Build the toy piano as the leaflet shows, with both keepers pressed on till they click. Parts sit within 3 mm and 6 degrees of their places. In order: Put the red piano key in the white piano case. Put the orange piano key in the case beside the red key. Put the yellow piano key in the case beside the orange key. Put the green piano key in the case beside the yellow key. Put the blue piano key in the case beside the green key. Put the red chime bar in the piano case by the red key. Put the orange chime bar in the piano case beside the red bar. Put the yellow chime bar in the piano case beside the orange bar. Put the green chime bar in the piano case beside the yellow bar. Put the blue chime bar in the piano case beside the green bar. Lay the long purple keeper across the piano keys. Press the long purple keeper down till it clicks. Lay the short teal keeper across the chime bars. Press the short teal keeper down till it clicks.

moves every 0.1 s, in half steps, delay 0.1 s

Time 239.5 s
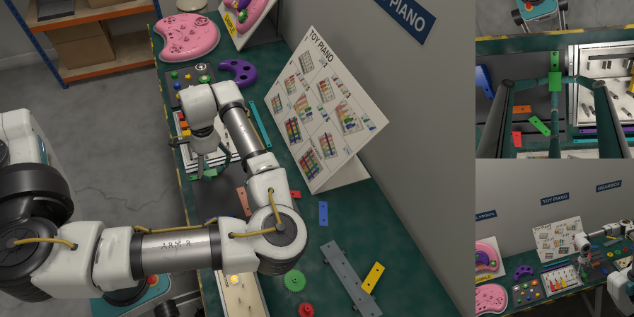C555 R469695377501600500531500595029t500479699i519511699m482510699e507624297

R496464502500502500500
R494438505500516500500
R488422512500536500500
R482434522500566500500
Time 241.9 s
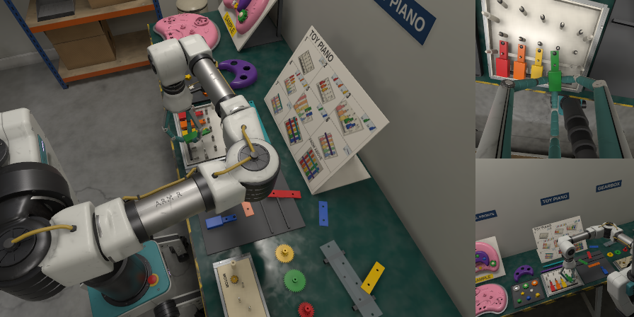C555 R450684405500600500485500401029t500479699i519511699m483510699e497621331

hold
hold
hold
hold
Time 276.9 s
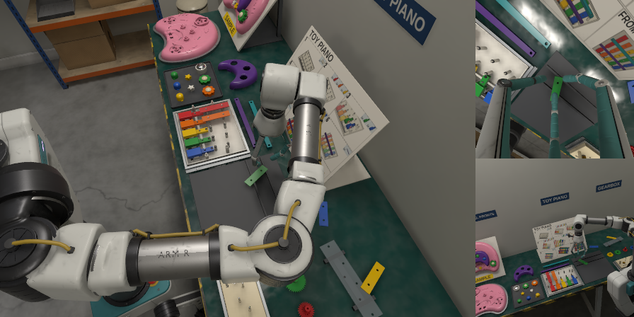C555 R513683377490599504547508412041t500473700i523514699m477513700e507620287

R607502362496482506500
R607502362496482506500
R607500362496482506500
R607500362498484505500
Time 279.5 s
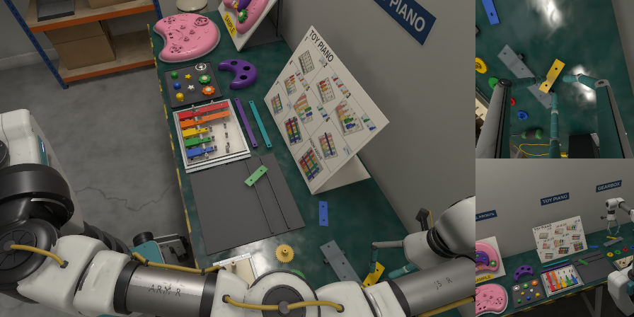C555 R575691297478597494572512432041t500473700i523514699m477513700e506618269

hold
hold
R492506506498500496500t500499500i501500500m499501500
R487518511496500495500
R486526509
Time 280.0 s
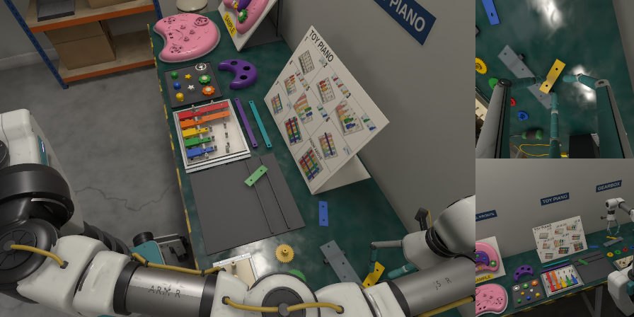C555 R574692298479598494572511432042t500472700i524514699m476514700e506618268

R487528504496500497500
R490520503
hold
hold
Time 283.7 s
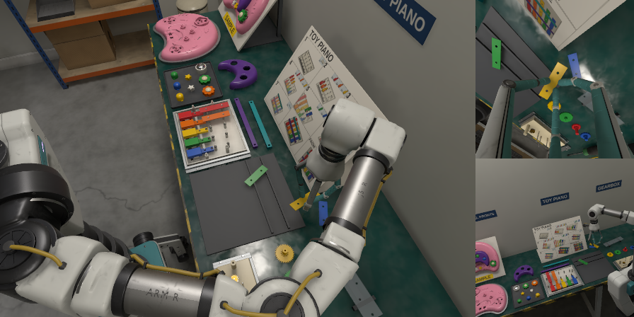C555 R531681350489599497556504417016t500483698i511509697m491509697e506617271

R381496637502518495500e509500589
R380498635502516495500
R382498634502516495500
R382498634501518493500
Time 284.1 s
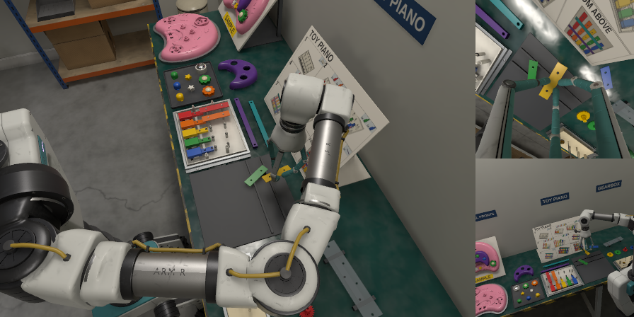C555 R514680370491600498548503412016t500483698i511509697m491509697e508617286

R383498636501518493500
R383498636501518493500
R383496636501518493500
R381496637502518495500
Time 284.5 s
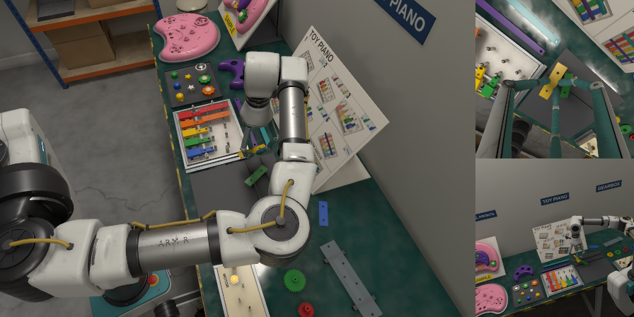C555 R497681391495600499540501408016t500483698i511509697m491509697e506617306

R382498634502518495500
R390502626502516495500
R401508614501514493500
R425518585502510495500
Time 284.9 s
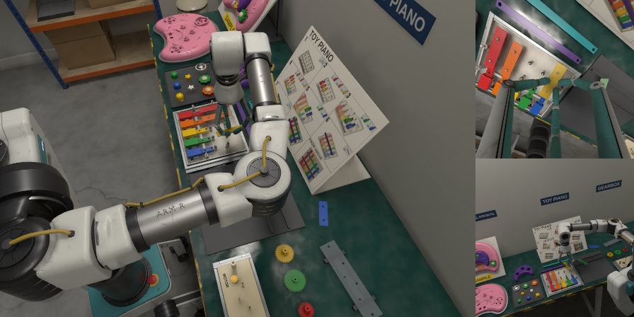C555 R480681411498600500531500405016t500483698i511509697m491509697e499616327

R449526555
R472524529502504499500
hold
hold
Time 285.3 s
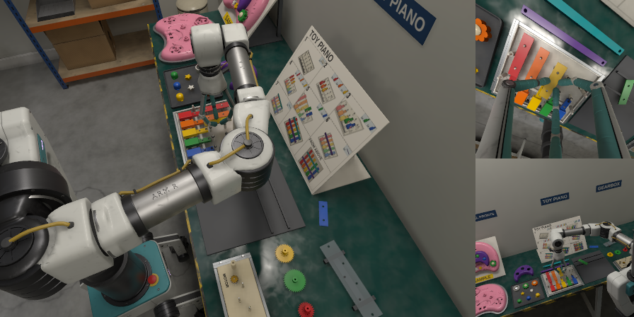C555 R473684420500600500527500404016t500483698i511509697m491509697e495617334

hold
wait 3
R499500498
R500500500499500498500
hold
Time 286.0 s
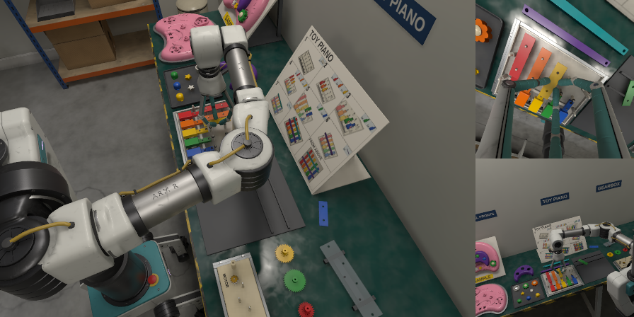C555 R472685420499600500527501404016t500483698i511509697m491509697e495618334

hold
hold
R497500499507500501500
R496504497514500502500
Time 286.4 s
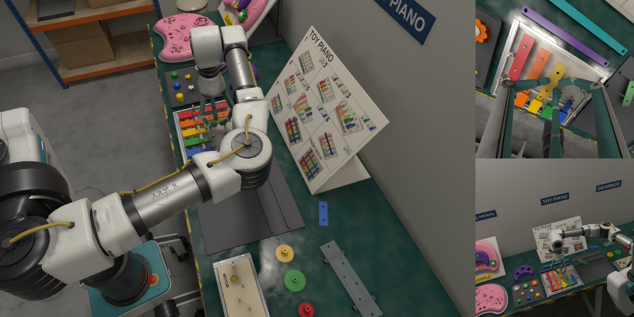C555 R473685421500600501527501404016t500483698i511509697m491509697e495618334

R498508496521500503500
R498508496521500503500
R499508498
R497504499509500500500
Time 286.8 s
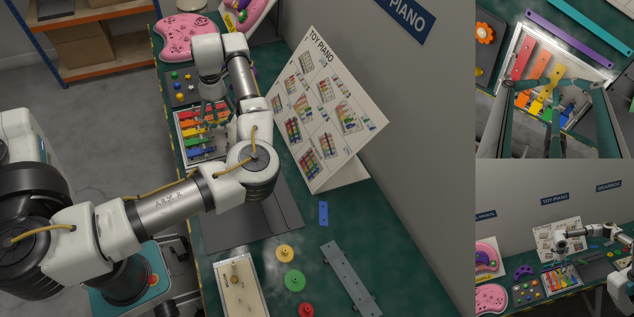C555 R473687421498599511527511404016t500483698i511509697m491509697e499620328

R498504501
R498504501
R498508501
R496510502
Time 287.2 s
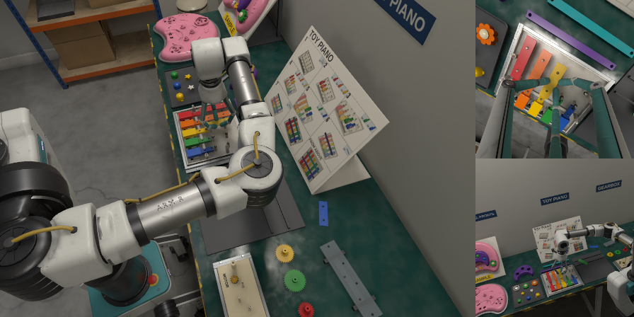C555 R473688421499599513527513405016t500483698i511509697m491509697e499621327

R496512500
R496512500
R497510499
hold
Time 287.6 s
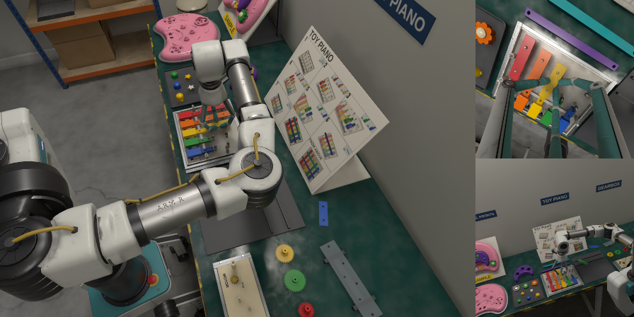C555 R472689421499599513527513405016t500483698i511509697m491509697e499622327

hold
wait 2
Rt500505499m501496500
Rt500501500i503499501m496499501
Rt500496501i508502502m491502502
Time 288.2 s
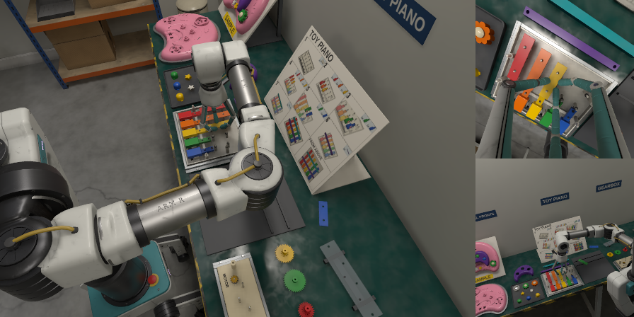C555 R473690421499599513527513405016t500482699i511509697m491508697e499623326

Rt500494501i510503502m489504502
Rt500494501i508504502m491504502
Rt500495501i503502501m496502501
R496488502t500499500m499500500
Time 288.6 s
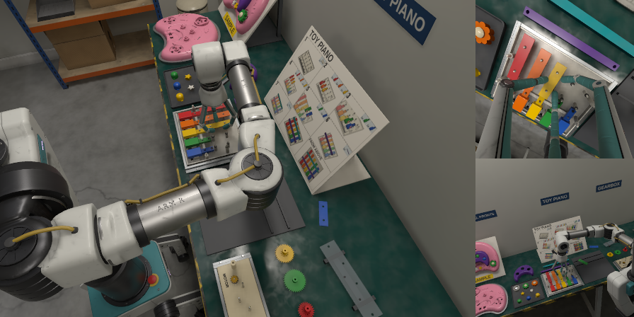C555 R473690421499599513527513405033t500477700i520511699m480512699e499623326

R498472501
R507456488498494501500t500497500i503502500m497502500
R523444465497488499500
R546450434495478498500
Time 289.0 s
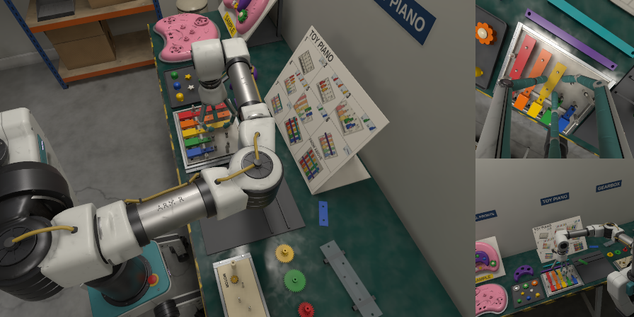C555 R473687420498599513528512405037t500475700i521513700m479512699e499621326

R569466403493468499500
R583488381490460498500
R590500368490456498500
R593504365490456498500
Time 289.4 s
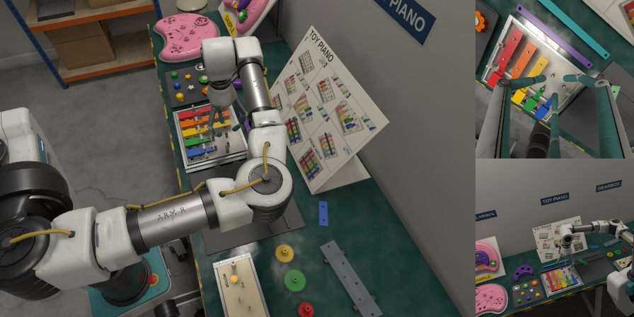C555 R483682406498600509543509410042t500472700i524514700m476514700e505618310

R594506362489456496500
R588512369489456496500
R581520382489460496500
R563530405492468497500
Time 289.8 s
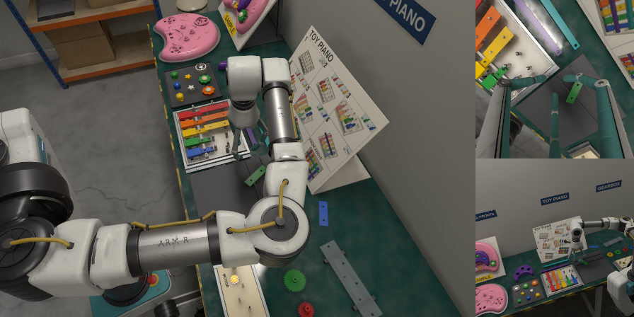C555 R498683385498600504563504423042t500472700i524514700m476514700e507618292

R542538435495478498500
R523534465
R508522485
hold
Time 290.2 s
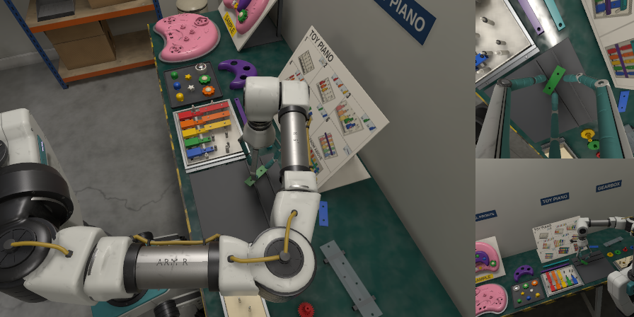C555 R505688374498600501572502431042t500472700i524514700m476514700e507620285

hold
hold
hold
R494510496
R492522493
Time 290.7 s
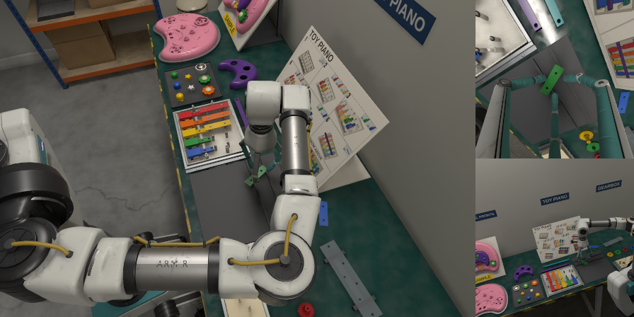C555 R505689374499600501572501431042t500472700i524514700m476514700e507621285

R491532491
R493532495
R495522498
hold
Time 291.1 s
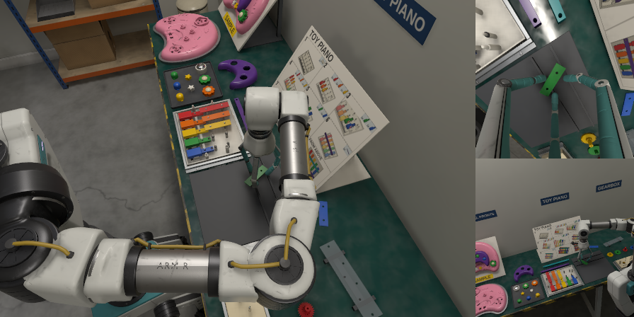C555 R504693373499600501572502431042t500472700i524514700m476514700e507623284

hold
Rt500503500i497498500m501498501
Rt500509500i492495500m506496501
Rt500512500i489493500m509494501
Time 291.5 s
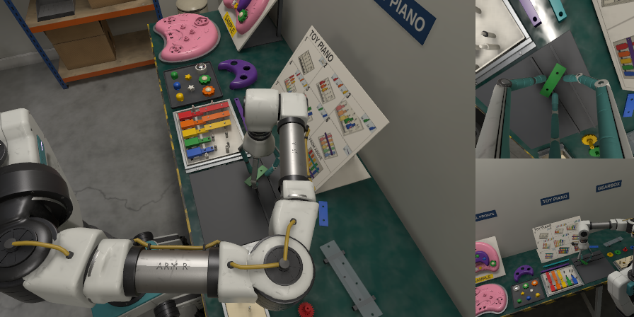C555 R504694373498600501572502431040t500474700i522513700m477514699e507623284

R498508501502500499500t500511500i495497500m510493501
Rt500500499i495496500m509494500
Rt500505498i494495498m505496498
Rt500509497i488492496m510493496
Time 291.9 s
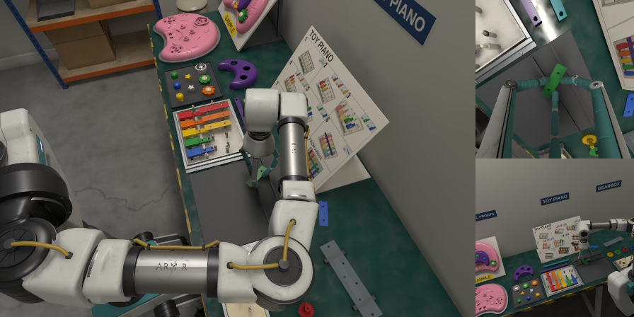C555 R504694372498600501572502431023t500482699i514509700m484510700e507623283

Rt500510498i489492495m508494496
hold
hold
R500504500i493491497
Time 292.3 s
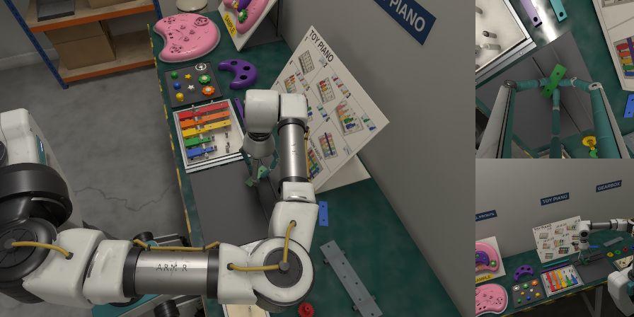C555 R504694373498600502572502431016t500484698i509510698m490510698e507623283

R500502500
R498500501
R498498501
R498490501
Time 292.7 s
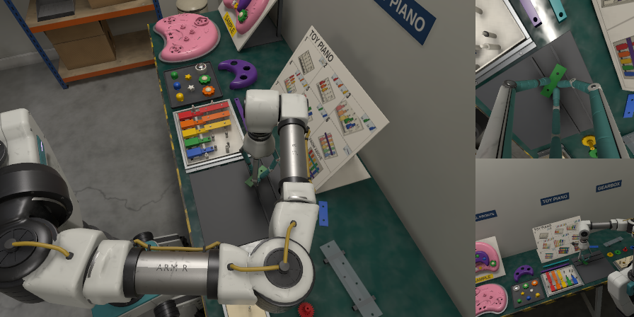C555 R504694373498600502572502431014t500483699i506509698m491510697e507623283

R496474502
R493448508499504498500
R483424519499508498500
R460424546499520498500
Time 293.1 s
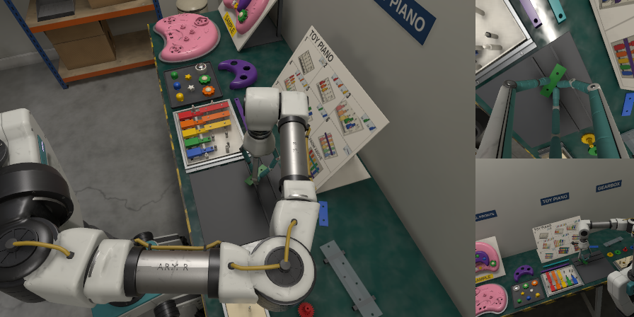C555 R504690373499600501572502430014t500483699i505509698m491509697e507620284

R437438577497530499500e500466580
R418462601497540499500
R405480616497546499500
R399490623499550498500
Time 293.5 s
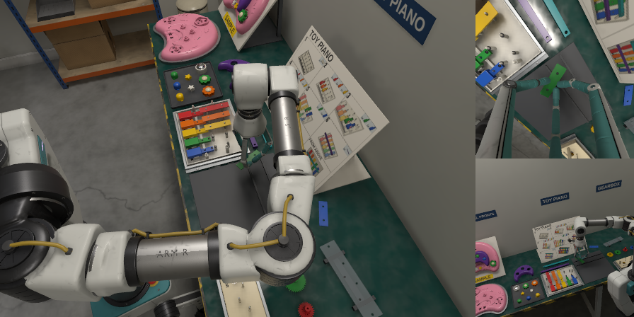C555 R495681384499600501560501420014t500483699i505509698m491509697e507616299

R399496623499550498500
R407504616500546500500
R417510600500540500500
R438520574500530500500
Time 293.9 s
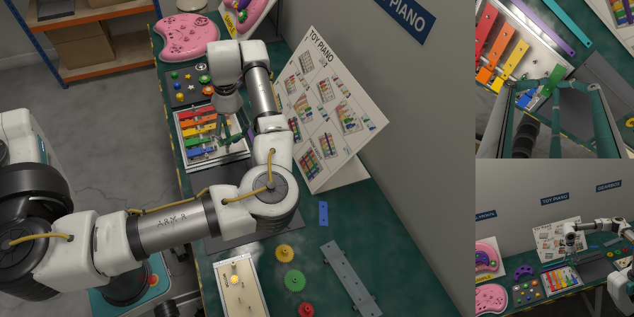C555 R483681400500600500541500409014t500483699i505509698m491509697e504615315

R458526547502520499500
R478524524
R489514510
hold
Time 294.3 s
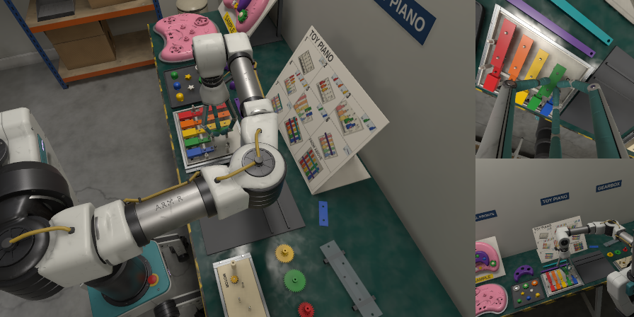C555 R475685410500600500528500404014t500483699i505509698m491509697e500618325

hold
hold
hold
R498504501505500502500
R498508501511500504500
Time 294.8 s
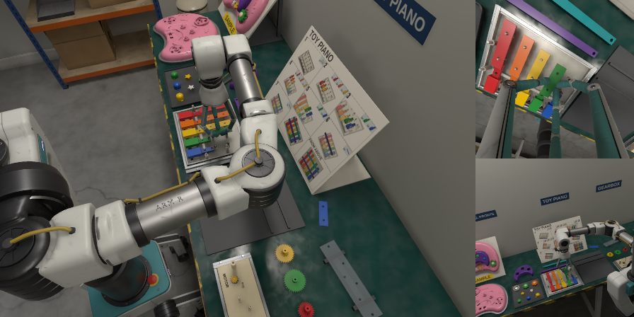C555 R475685410500600500527500404014t500483699i505509698m491509697e500618325

R498510501511500504500
R498510501
R496510502
R496512502
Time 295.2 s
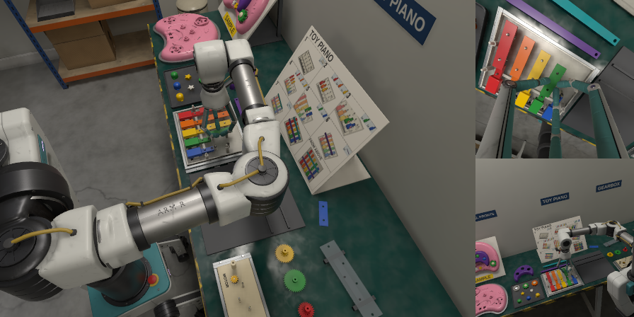C555 R475687410498600505527506404014t500483699i505509698m491509697e501620322

R496512502
R498512501
R498508501
hold
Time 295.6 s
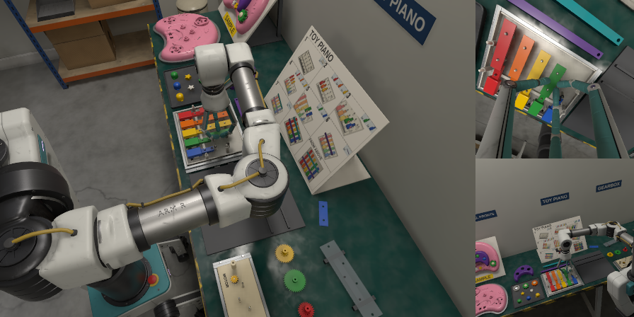C555 R474689411498600505527506404014t500483699i505509698m491509697e501621322

hold
hold
Ri497493498m502495499
Rt500506498i501495499m499497500
Rt500499500i509500501m493500502
